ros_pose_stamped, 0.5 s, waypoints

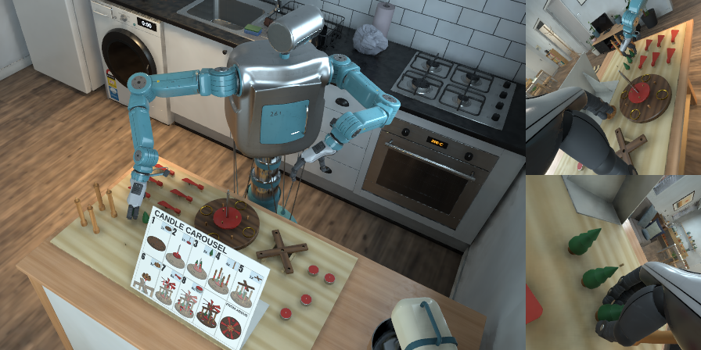R 293 -635 932, -10 -20 -97, 90 -44 0, 22, tips 15 27 124, 24 64 126, 6 65 125. L 478 -48 1181, 0 0 -100, -5 100 0, 96, tips 15 12 123, 21 -106 124, 4 -106 125. Base. Camera 1460 -623 2264, -66 27 -70, 31 95 8
right_pose: {position: {x: 0.2935, y: -0.6345, z: 0.9324}, orientation: {x: 0.843, y: 0.526, z: -0.097, w: 0.058}}
right_gripper: {position: 0.0223}
right_thumb: {thumb_x: 0.0152, thumb_y: 0.0270, thumb_z: 0.1240}
right_index: {index_x: 0.0238, index_y: 0.0639, index_z: 0.1257}
right_middle: {middle_x: 0.0063, middle_y: 0.0648, middle_z: 0.1251}
left_pose: {position: {x: 0.4778, y: -0.0479, z: 1.1812}, orientation: {x: 0.027, y: -1.000, z: 0.000, w: 0.002}}
left_gripper: {position: 0.0960}
left_thumb: {thumb_x: 0.0152, thumb_y: 0.0120, thumb_z: 0.1231}
left_index: {index_x: 0.0212, index_y: -0.1057, index_z: 0.1242}
left_middle: {middle_x: 0.0041, middle_y: -0.1062, middle_z: 0.1253}
base: {forward: 0.0000, left: 0.0000, turn_left: 0.000}

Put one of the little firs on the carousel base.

right_pose: {position: {x: 0.2997, y: -0.6338, z: 0.9691}, orientation: {x: 0.838, y: 0.533, z: -0.097, w: 0.059}}
right_gripper: {position: 0.0073}
right_thumb: {thumb_x: 0.0162, thumb_y: 0.0352, thumb_z: 0.1230}
right_index: {index_x: 0.0228, index_y: 0.0579, index_z: 0.1238}
right_middle: {middle_x: 0.0063, middle_y: 0.0620, middle_z: 0.1243}
